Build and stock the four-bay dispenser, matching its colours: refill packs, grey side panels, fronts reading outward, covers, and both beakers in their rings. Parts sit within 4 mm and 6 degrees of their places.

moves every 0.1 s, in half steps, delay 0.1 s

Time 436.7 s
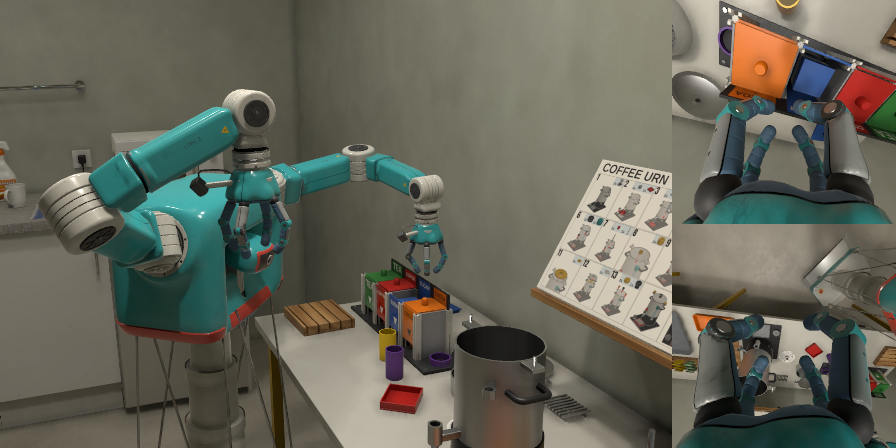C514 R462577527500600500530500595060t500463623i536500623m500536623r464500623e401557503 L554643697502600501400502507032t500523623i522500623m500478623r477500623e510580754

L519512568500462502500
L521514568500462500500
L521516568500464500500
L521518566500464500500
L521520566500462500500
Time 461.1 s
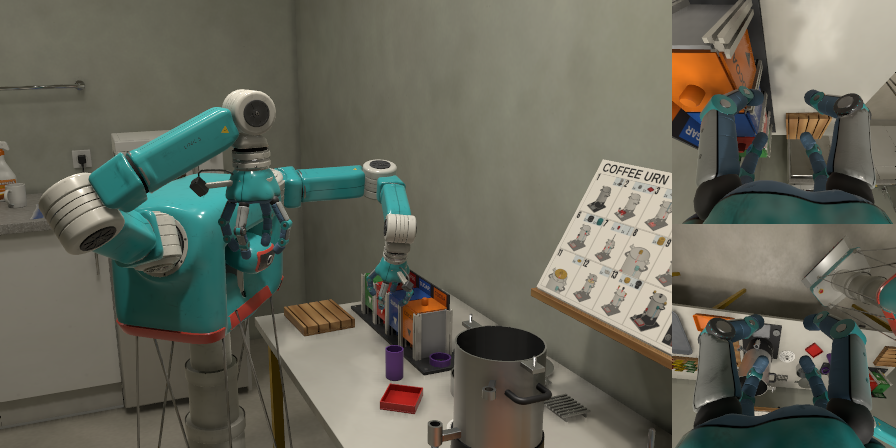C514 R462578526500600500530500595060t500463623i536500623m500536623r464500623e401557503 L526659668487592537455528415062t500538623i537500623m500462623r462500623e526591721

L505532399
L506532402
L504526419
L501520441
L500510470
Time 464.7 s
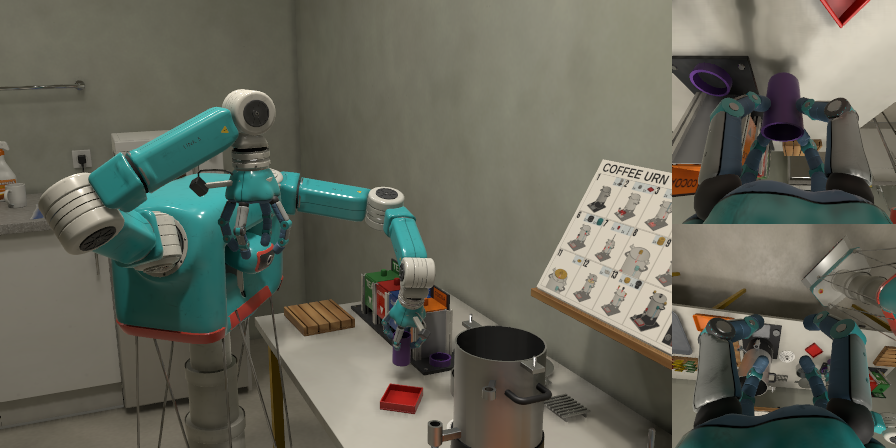C514 R462577526500600500530500595060t500463623i536500623m500536623r464500623e401557503 L536671649486591539453529416041t500526623i528500623m500472623r474500623e526601695

L591480531506498501500
L589486531506500501500
L572490525506500501500
L553492517
L527494509502500500500
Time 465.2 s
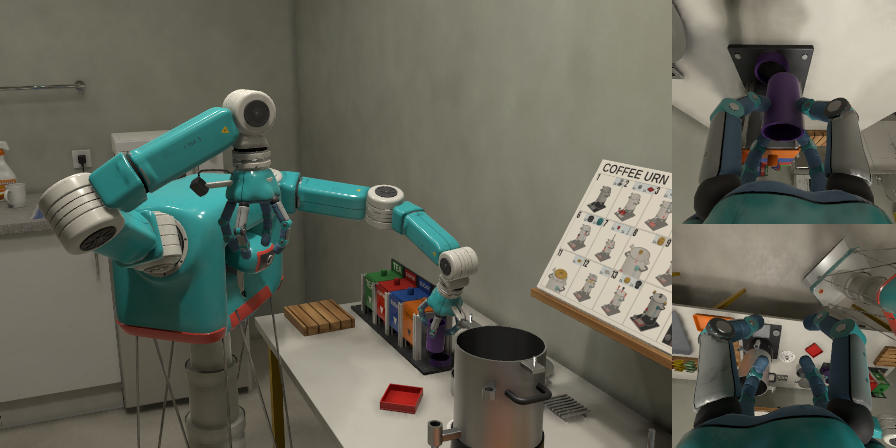C514 R462578526500600500530500595060t500463623i536500623m500536623r464500623e401557503 L558668656484589544454533418041t500526623i528500623m500472623r474500623e525600690

L509496505
L500498500
L500498500
hold
hold
L497508506
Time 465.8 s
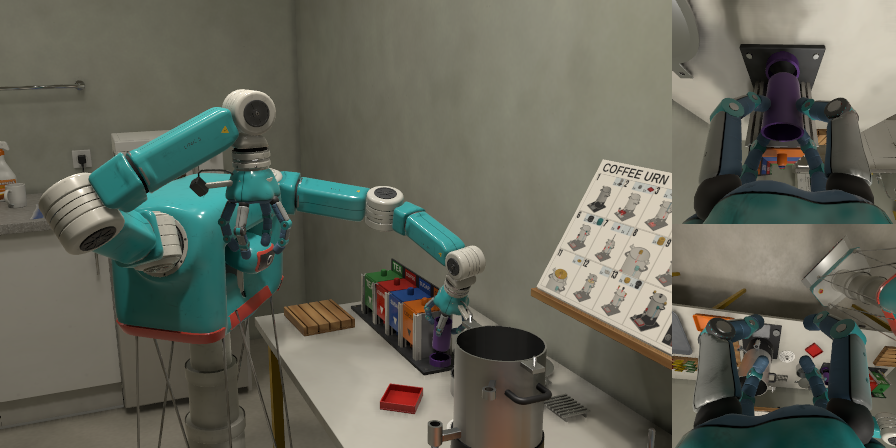C514 R462577526500600500530500595060t500463623i536500623m500536623r464500623e401557503 L558668657485588544454533418041t500526623i528500623m500472623r474500623e525600689

L497518510498502498500
L498522512496502499500
L498520512496500499500
L497518508
L498514502500500498500
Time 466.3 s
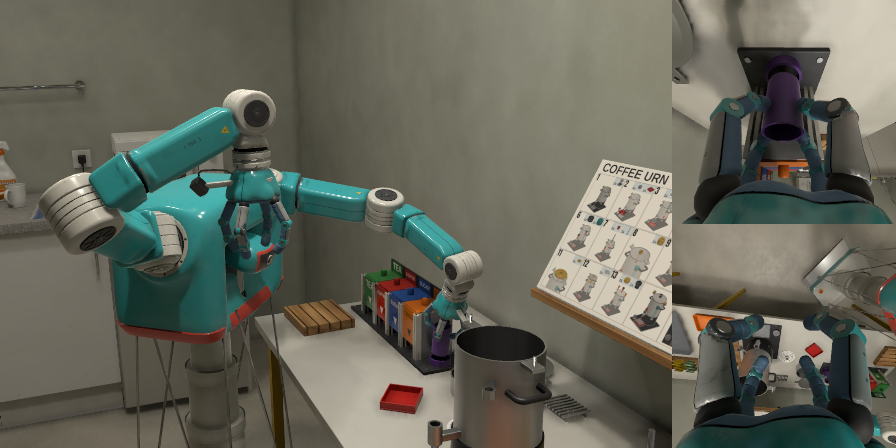C514 R462577527500600500530500595060t500463623i536500623m500536623r464500623e401557503 L558674659485590542454531417041t500526623i528500623m500472623r474500623e525603692

L501508496
L501504494t500492497i487500495r512500496
L500506498492500497500
L497508508485500496500
L496512515483500494500
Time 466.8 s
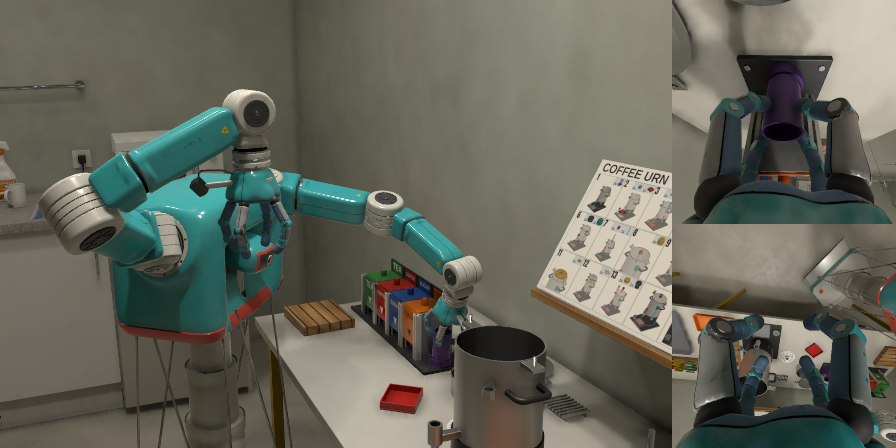C514 R462578526500600500530500595060t500463623i536500623m500536623r464500623e401557503 L558677658487591539454529416041t500526623i528500622m500472623r474500623e526603695

L494512513483500494500
L495508507487500496500
L499504504496500499500t500494498i491500497m500510497r510500497
Lt500498499i497500499m500503499r503500499
Lt500501500i501500500m500499500r499500500
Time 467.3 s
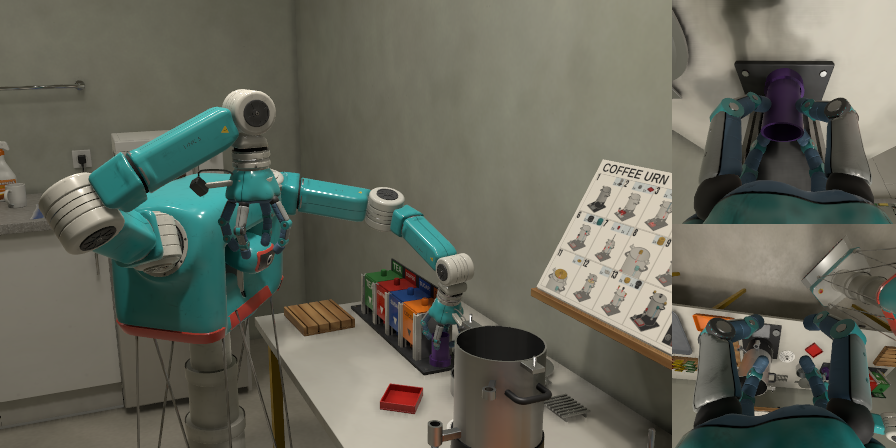C514 R461577527500600500530500595060t500463623i536500623m500536623r464500623e401557503 L557679660490595530455523414041t500526623i528500622m500472623r474500623e526604702

Lt500502500i502500500m500498500r498500500
Lt500503500i503500500m500497500r497500500
hold
Lm500499500
Lt500502500r498500500
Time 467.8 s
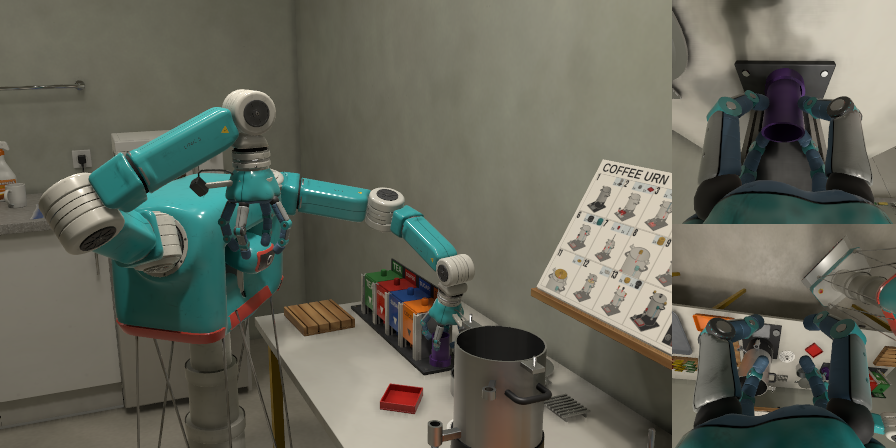C514 R462577526500600500530500595060t500463623i536500623m500536623r464500623e401557503 L558680661490595530455523414050t500531623i531500622m500468623r469500623e526604702

hold
Lt500502500r498500500
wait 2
Li501500500
L498494500
L500480498
L499462494
L499444480
L494434467
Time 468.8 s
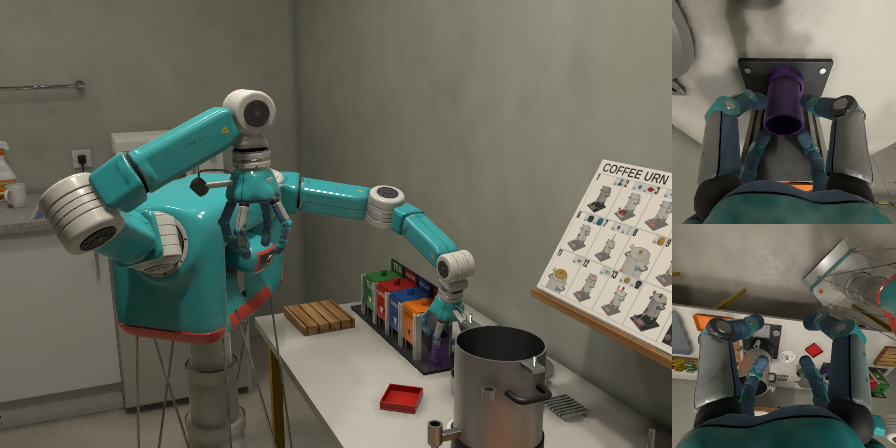C514 R462577527500600500530500595060t500463623i536500623m500536623r464500623e401557503 L558673659490595530455523414050t500532623i532500622m500468623r468500623e527600701

L471426463
L446424473t500505500i505500500m500495500r495500500
L431424479t500510500i509500500m500490500r490500500
L425428477
L422432474
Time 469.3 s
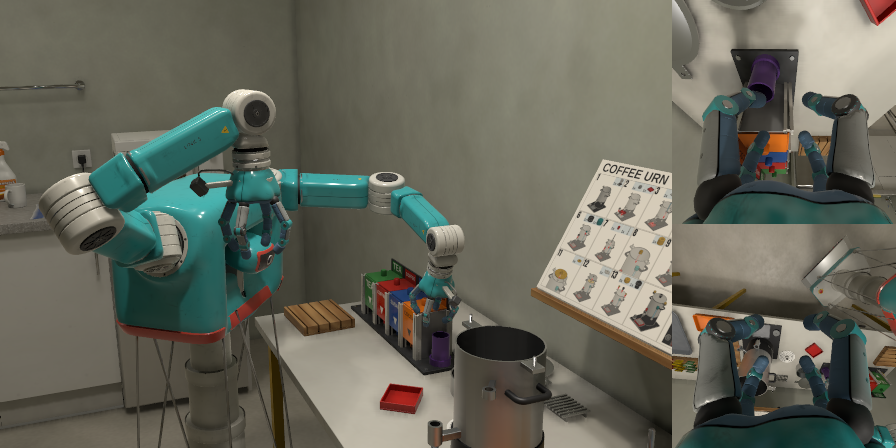C514 R462577527500600500530500595060t500463623i536500623m500536623r464500623e401557503 L544654651490595530455523414066t500540623i539500623m500461623r461500623e527590702

L422434474
L422434474500500500500r499500500e496458488
L424438475e494440483
L435450478e493450481
L452464484e494468487
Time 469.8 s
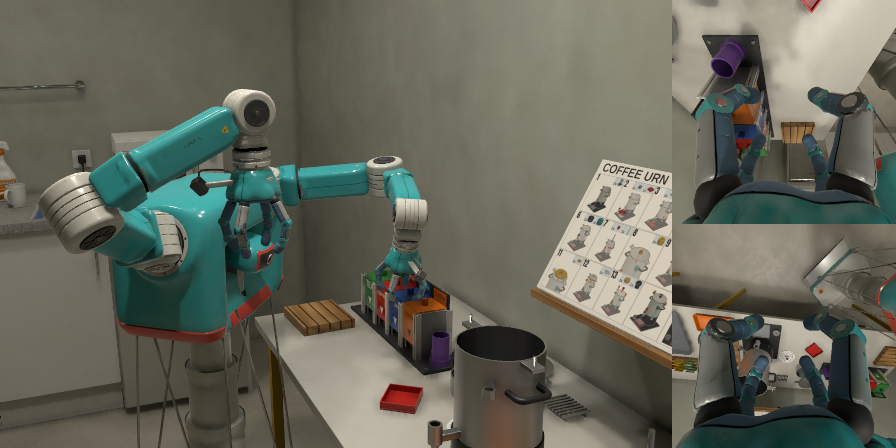C514 R461578526500600500530500595060t500463623i536500623m500536623r464500623e401557503 L526639645491595530455523414070t500542623i541500622m500459623r458500623e526578700

L475480491e497486492
Le500500498
L498496500
hold
hold
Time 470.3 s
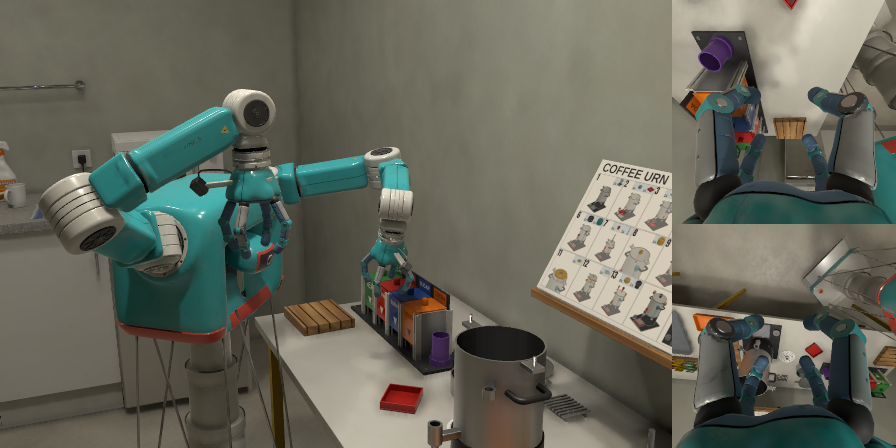C514 R462577527500600500530500595060t500463623i536500623m500536623r464500623e401557503 L522636643490595530455523414070t500542623i541500622m500459623r458500623e526576699

hold
hold
hold
L498498500
hold
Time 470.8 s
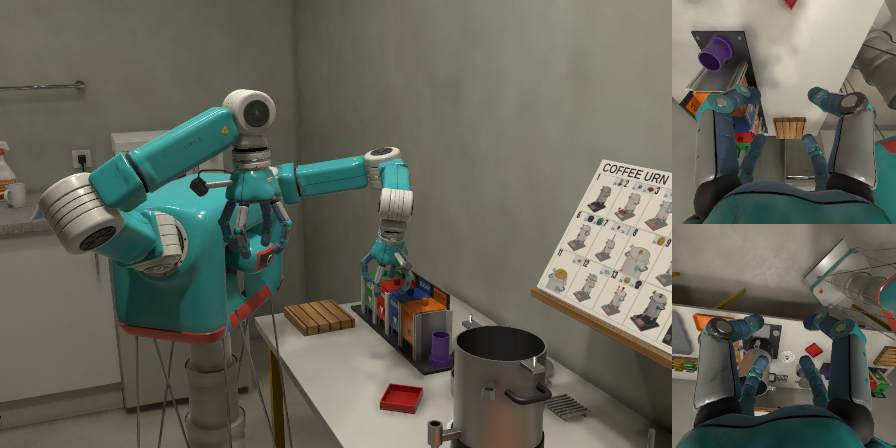C514 R462577526500600500530500595060t500463623i536500623m500536623r464500623e401557503 L522636643490595530455523414070t500542623i541500622m500459623r458500623e526576699

hold
hold
hold
hold
hold
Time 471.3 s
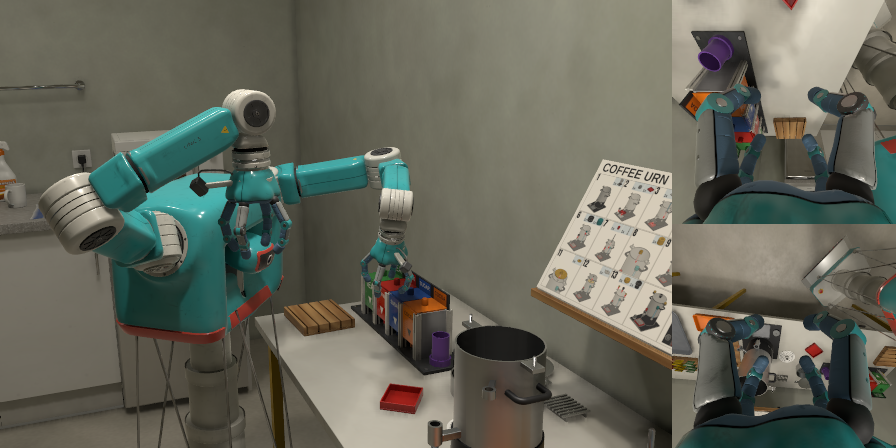C514 R462577526500600500530500595060t500463623i536500623m500536623r464500623e401557503 L522636643490595530455523414070t500542623i541500622m500459623r458500623e526576699

done
